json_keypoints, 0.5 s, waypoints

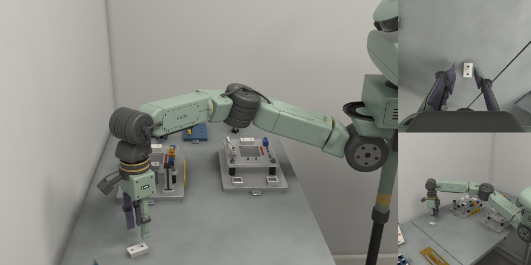R 774 322 65, -1 0 -100, -65 76 0, 40. Base. Camera 537 1150 669, 11 -91 -40, -99 -12 -1
{"arm": {"points": [775.4, 322.2, 184.6, 793.6, 298.7, 64.6, 754.8, 344.6, 64.7]}, "base": [0.0, 0.0, 0.000]}

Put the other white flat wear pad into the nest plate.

{"arm": {"points": [781.2, 337.9, 162.3, 799.2, 314.0, 42.3, 762.8, 361.9, 42.4]}, "base": [-0.2, -0.2, 0.000]}
